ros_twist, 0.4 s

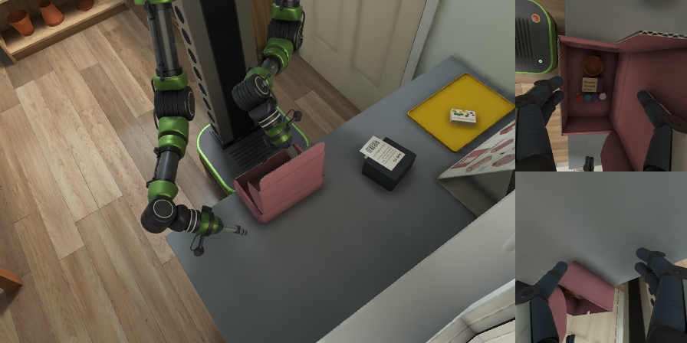R 549 -391 785, -2 36 -93, -70 -67 -24, 98, tips 0 -58 146, 12 57 147, -12 57 147. L 502 -126 874, 15 15 -98, 99 0 15, 106, tips 0 62 146, 12 -61 146, -12 -62 147. Base. Camera 1023 -474 1845, -47 22 -86, 55 83 -9

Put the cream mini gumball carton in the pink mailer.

right_twist: {linear: {x: 0.000, y: 0.000, z: 0.000}, angular: {x: 0.00, y: 0.00, z: 0.00}}
right_gripper: {position: 0.099}
right_thumb: {thumb_x: 0.000, thumb_y: 0.000, thumb_z: 0.000}
right_index: {index_x: 0.000, index_y: 0.000, index_z: 0.000}
right_middle: {middle_x: 0.000, middle_y: 0.000, middle_z: 0.000}
left_twist: {linear: {x: 0.032, y: 0.241, z: 0.151}, angular: {x: -0.10, y: -0.39, z: 0.16}}
left_gripper: {position: 0.107}
left_thumb: {thumb_x: 0.000, thumb_y: 0.000, thumb_z: 0.000}
left_index: {index_x: 0.000, index_y: 0.000, index_z: 0.000}
left_middle: {middle_x: 0.000, middle_y: 0.000, middle_z: 0.000}
cmd_vel: {linear: {x: 0.000, y: 0.000}, angular: {z: 0.000}}
